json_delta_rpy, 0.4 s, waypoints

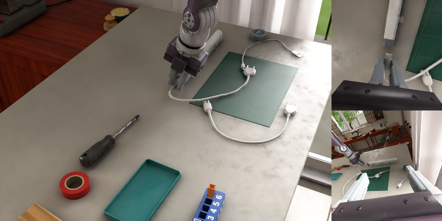R 399 14 243, 41 87 -29, 89 -45 -11, 94. L 330 517 45, 25 20 -95, -58 -75 -31, 18. Camera -562 689 674, 77 -12 -62, -17 -99 -1

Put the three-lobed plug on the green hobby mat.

{"right": {"position": {"x": 0.7, "y": -0.1, "z": -0.2}}, "left": {"position": {"x": -4.0, "y": -72.7, "z": 3.9}, "rotation": {"roll": -2.2, "pitch": 1.8, "yaw": 0.1}, "grip": 0.00}}
